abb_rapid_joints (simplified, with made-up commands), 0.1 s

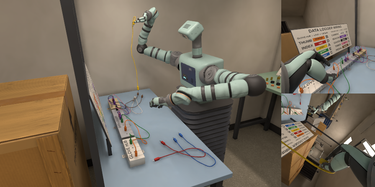R joints 93 62 9 110 122 -119 -9, 395 -232 1476, 98 0 -21, 1 100 7, 0, tips 14 32 104, 13 50 105, 6 38 53. L joints 38 102 -38 124 136 -23 11, 442 242 1059, 0 -64 -77, -95 25 -21, 17, tips 13 -19 104, 12 -60 105, 5 -36 63. Torso joints 249. Base. Camera 771 1085 1535, -26 -88 -40, -95 30 -5
T_ROB_R: MoveAbsJ [93.4,61.6,9.3,110.0,122.4,-118.9,-9.2], v10, fine, tool0;
T_ROB_R: g_MoveTo 0.0;
T_ROB_R: Set_thumb [13.9,31.6,104.4];
T_ROB_R: Set_index [13.3,50.2,105.0];
T_ROB_R: Set_middle [5.6,37.8,52.5];
T_ROB_L: MoveAbsJ [38.4,102.5,-38.1,123.7,136.4,-22.7,10.9], v10, fine, tool0;
T_ROB_L: g_MoveTo 16.7;
T_ROB_L: Set_thumb [13.1,-18.6,104.0];
T_ROB_L: Set_index [12.5,-59.7,104.9];
T_ROB_L: Set_middle [4.8,-36.3,62.7];
Set_torso [248.8];
Set_base [0.0,0.0,0.0];

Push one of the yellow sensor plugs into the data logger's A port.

T_ROB_R: Set_thumb [15.2,51.4,96.3];
T_ROB_R: Set_index [17.1,30.5,96.2];
T_ROB_R: Set_middle [5.6,37.9,52.5];
T_ROB_L: Set_thumb [13.5,-18.4,103.8];
T_ROB_L: Set_index [12.3,-59.7,104.9];
T_ROB_L: Set_middle [4.7,-36.0,62.2];
Set_base [0.0,-0.2,0.0];
